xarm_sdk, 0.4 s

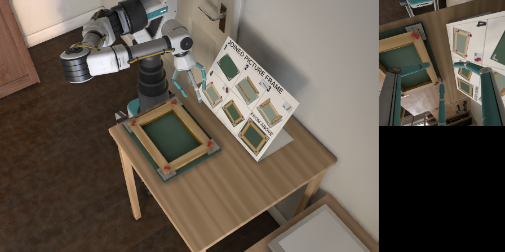R 434 -20 1001, 29 15 -95, 64 71 31, 72, tips 0 -43 200, 37 21 200, -37 21 200. Base. Camera 1371 -647 2322, -50 32 -81, 53 85 1
arm.set_servo_cartesian([433.6, -20.2, 1001.4, 162.1, 6.2, 135.8])
arm.set_gripper_position(351)
arm.move_thumb(0.0, -42.9, 199.8)
arm.move_index(36.8, 21.2, 199.6)
arm.move_middle(-36.6, 21.3, 199.8)
base.move(0.0, 0.0, 0.0)

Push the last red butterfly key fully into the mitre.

arm.set_servo_cartesian([488.5, 5.4, 1037.6, 138.9, 14.5, 131.2])
arm.set_gripper_position(359)
arm.move_thumb(0.0, -43.3, 199.8)
arm.move_index(37.1, 21.7, 199.6)
arm.move_middle(-37.2, 21.8, 199.8)
base.move(-0.2, 0.0, 0.0)
